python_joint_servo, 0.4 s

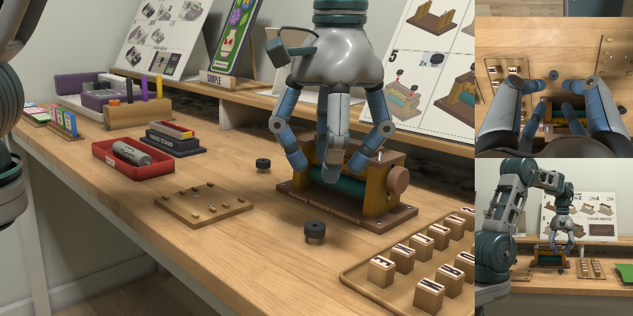R joints 48 -15 21 86 0 72 -75, 513 -351 110, 0 0 -100, 75 66 0, 49, tips 0 -34 157, 33 0 158, 0 34 158, -33 0 158. Torso joints 482. Base. Camera 87 -639 280, 65 69 -32, 73 -69 1
arm.servo_j([0.842, -0.256, 0.372, 1.509, -0.004, 1.265, -1.309])
arm.gripper.move(0.049)
arm.move_thumb(0.000, -0.034, 0.157)
arm.move_index(0.033, 0.000, 0.158)
arm.move_middle(0.000, 0.034, 0.158)
arm.move_ring(-0.033, 0.000, 0.158)
torso.move(0.482)
base.move(0.000, 0.000, 0.000)

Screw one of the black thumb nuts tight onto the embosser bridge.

arm.servo_j([0.852, -0.263, 0.366, 1.569, -0.002, 1.212, -1.313])
arm.move_thumb(0.000, -0.034, 0.158)
arm.move_index(0.034, 0.000, 0.157)
arm.move_middle(0.000, 0.034, 0.157)
arm.move_ring(-0.034, 0.000, 0.157)
